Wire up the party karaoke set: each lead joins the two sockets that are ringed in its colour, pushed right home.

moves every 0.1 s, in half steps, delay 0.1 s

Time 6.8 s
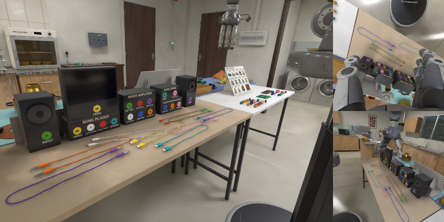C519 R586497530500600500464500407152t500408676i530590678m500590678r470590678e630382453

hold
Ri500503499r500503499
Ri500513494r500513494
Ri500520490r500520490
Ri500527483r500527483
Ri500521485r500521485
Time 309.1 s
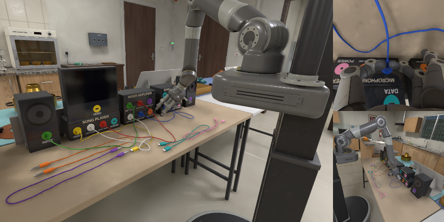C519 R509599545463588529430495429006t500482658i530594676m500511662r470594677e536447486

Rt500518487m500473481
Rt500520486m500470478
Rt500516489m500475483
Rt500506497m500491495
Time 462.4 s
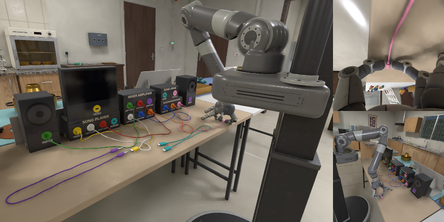C519 R593610522519586547413492549016t500479656i530625657m500518660r470624657e529466491

Rt500502502m500495500
Rt500502502m500495500
Rt500503502m500495500
Rt500503501m500495500
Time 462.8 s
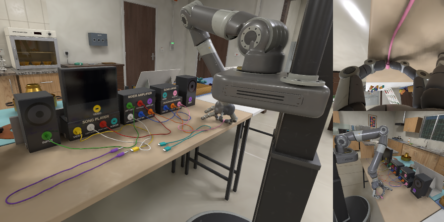C519 R593610522519586547413492549007t500481657i530625657m500512660r470624657e529466491

R496506502500498502500t500503501m500495500
Rt500502499i500499501m500494496r500499501
Rt500510494i500494505m500481487r500496504
Rt500517489i500493506m500471477r500493506
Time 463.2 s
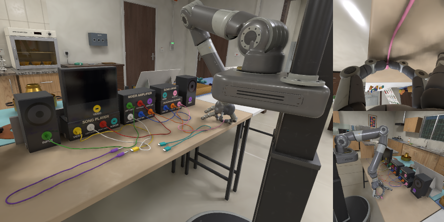C519 R593610522518586547413492549005t500482657i530624657m500510661r470624657e530466491

Rt500520488i500493506m500468474r500492506
Rt500521488i500492506m500467473r500492506
Rr500492506
Rt500521487i500492506m500466472r500492505
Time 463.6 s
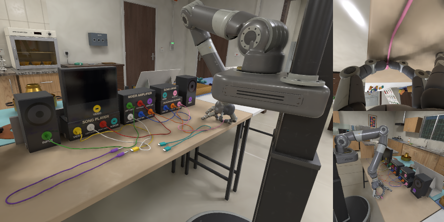C519 R593610522517586548413491548004t500483657i530621660m500510661r470615665e530466492

Ri500492506r500492505
Rr500492505
R500502500r500492505
R500494500i500492506r500492505
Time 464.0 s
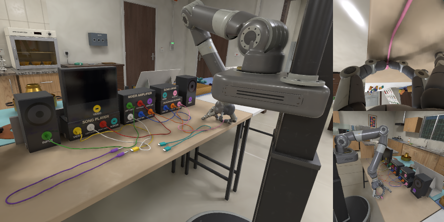C519 R593610522517586548413490548004t500483657i530620661m500510661r470606670e531465492

R500482500r500492504
R502470500i500492506m500466471
R500462500t500520487i500492505m500468473
R500454500t500517490i500492505m500472478r500494502
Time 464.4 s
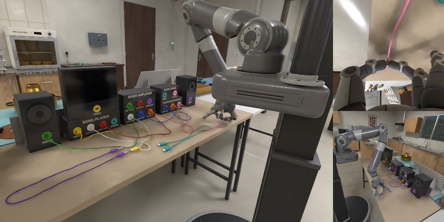C519 R593605522517586548413491548004t500483657i530611667m500510661r470596676e531461490

R500456500t500514492i500492505m500476482r500492503
R500468500t500510494i500492505m500481486
R500482502t500510494i500491504m500482487r500499501
Ri500492504r500503499
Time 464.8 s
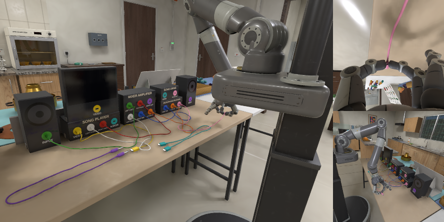C519 R593597522517586548413491548004t500483658i530601673m500510661r470589678e532452487

Ri500494503m500482488
hold
Rr500502499
R498492500
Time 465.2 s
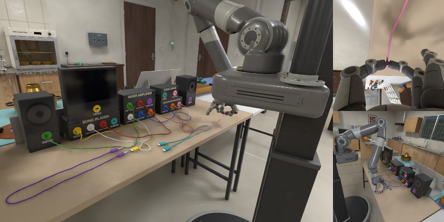C519 R593596522518586548413491548004t500482658i530594677m500509661r470592677e532451486

R498478500
R492462502502494502500
R482450505504484508500
R475444509505476514500t500512493i500501499m500481487r500501500
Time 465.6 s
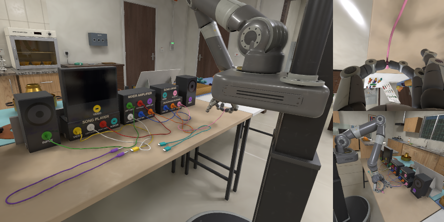C519 R591590523515586549411489545004t500482658i530594677m500509661r470593677e533446484

R471448514505470516500t500514491m500478484
R465456516505468516500t500516489m500475481
R459464516503468516500t500518488m500472478
R455468519503468518500t500520486m500469475
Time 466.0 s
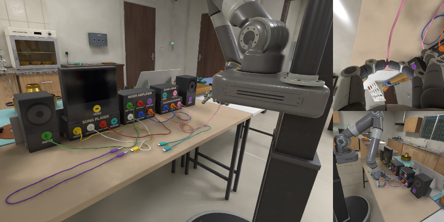C519 R585580525496585553406479527004t500483658i530595676m500510661r470594677e544433480

R453472521503468518500t500522484m500467472e538480496
R449478523501468518500
R447482525499468518500
R447486525499470518500
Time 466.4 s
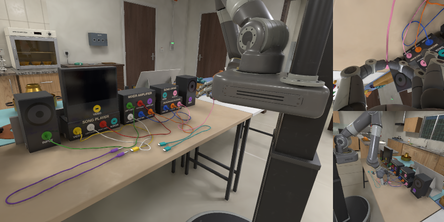C519 R572574530470581550406466500004t500482659i530595676m500509661r470594677e553428479

R447490525499470518500
R445496527497468518500
R447500527497468516500
R449502527497468516500
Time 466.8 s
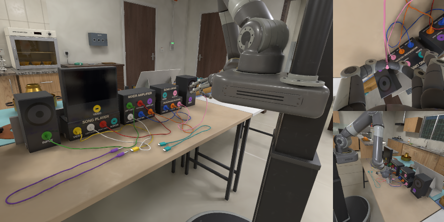C519 R561572535452578541412455482003t500482659i530595676m500509661r470594677e558430482

R448504529495468516500
R450508529493470516500t500521485i500499501m500470477
R450510531493470516500m500471477r500499500e508548536
R452512533493470516500m500470477e506554538
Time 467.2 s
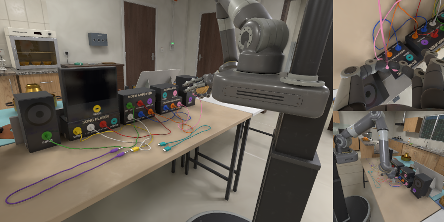C519 R548573542433571522427443462003t500482659i530595676m500509661r470594677e561437488

R452516533493470514500t500518487i500497501m500474481r500498501
R456516531493472512500t500515489i500495502m500479485r500495502
R462514530495478510500t500512492m500484490
R468510528496488506500i500499500r500499500
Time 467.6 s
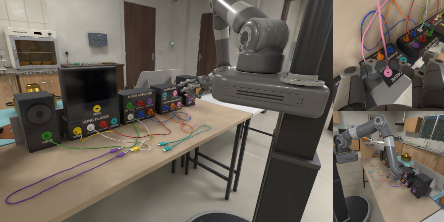C519 R538576548424565503442435452003t500482659i530592678m500509661r470592678e563450496

R477504521i500502499r500503499
R483500515
R487500515t500511492i500503499r500503499
R491500511r500502499
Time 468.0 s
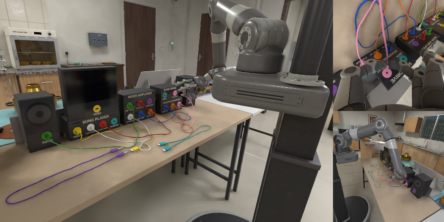C519 R532577553423563498446432450004t500482658i530592677m500509661r470592677e562455499

R494500506i500502499
hold
R498500500
hold
R500500500
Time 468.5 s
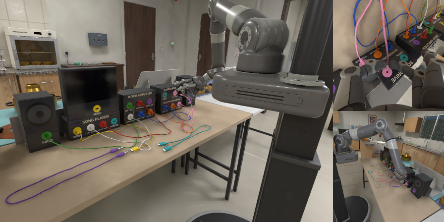C519 R531577554423563498446432450004t500482658i530594676m500509661r470594677e562456499

hold
hold
R496500504500498500500
R490498509
R485498515500498500500
